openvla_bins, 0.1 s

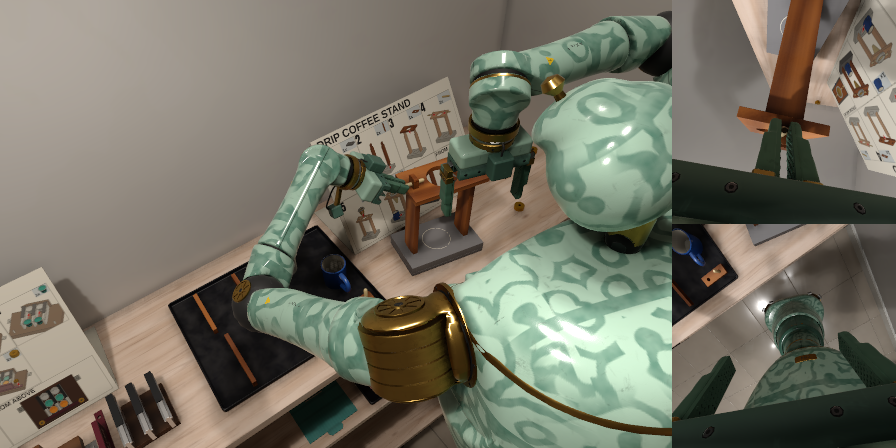R 235 -41 830, 9 69 72, 96 -24 11, 110. L 136 -80 1090, 81 15 57, -36 -65 67, 8. Base. Camera 1824, -9 -69 -72

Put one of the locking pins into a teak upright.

128 128 128 128 128 128 255 130 128 129 128 128 128 0 128 128 128
